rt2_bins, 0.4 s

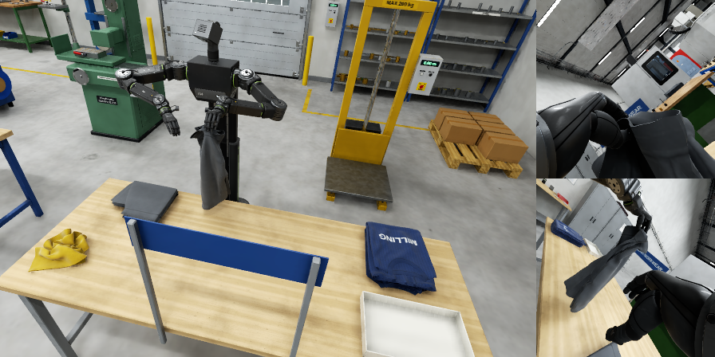R 458 -71 367, 30 30 -91, 64 64 42, 60, tips 13 3 104, 18 75 105, 3 75 105, -11 76 102, -23 76 91. L 630 181 518, 74 0 -67, -67 -1 -74, 3, tips 11 -35 103, 16 -50 105, 3 -51 105, -10 -45 103, -23 -46 92. Base. Camera 1787 660 1155, -80 -13 -58, -21 98 7

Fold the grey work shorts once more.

0 129 128 128 128 128 128 66 128 128 128 128 128 128 128 128 128 128 128 128 128 128 128 129 128 128 128 128 128 255 128 128 128 128 128 128 128 128 128 128 128 128 128 128 128 128 128 128
